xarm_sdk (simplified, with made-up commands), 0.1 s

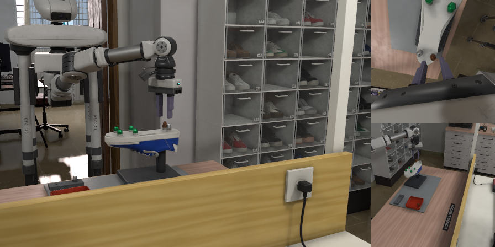R 788 326 220, 0 0 -100, -81 -58 0, 32. Camera 2117 -28 479, -93 30 -21, 30 95 1
arm.set_servo_cartesian([788.3, 326.2, 220.2, -179.9, -0.3, -54.3])
arm.set_gripper_position(245)

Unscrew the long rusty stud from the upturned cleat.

arm.set_servo_cartesian([788.2, 326.2, 203.9, -179.9, -0.2, -54.7])
arm.set_gripper_position(206)
